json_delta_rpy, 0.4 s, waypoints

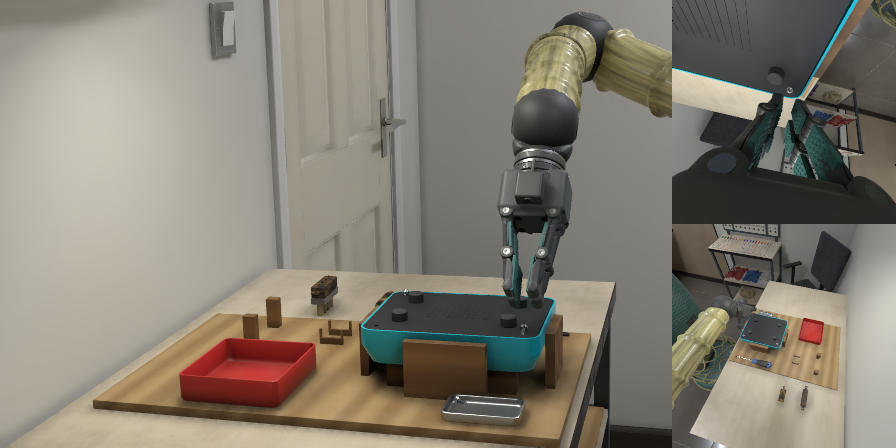R 505 100 994, 6 64 -76, -99 11 1, 15. Base. Camera 394 1362 1339, 25 -95 -20, -97 -25 -4

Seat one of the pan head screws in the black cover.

{"arm": {"position": {"x": 1.3, "y": 12.5, "z": -23.2}, "rotation": {"roll": -0.1, "pitch": 0.0, "yaw": 0.0}}, "base": {"forward": 0.0, "left": 0.1, "turn_left": 0.0}}
